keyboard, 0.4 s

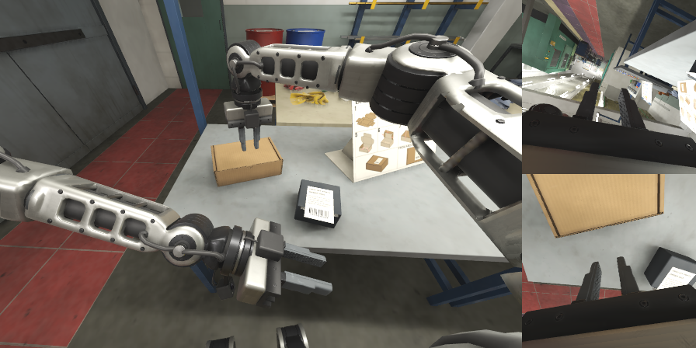R -32 287 419, 0 100 1, 96 0 28, 26. L 92 306 90, 95 28 -14, 9 19 98, 32. Base. Head -8 44. Camera 479, 0 69 72, 100 0 0

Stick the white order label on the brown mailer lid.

L> d30 r19 w39 k32 q23 l14
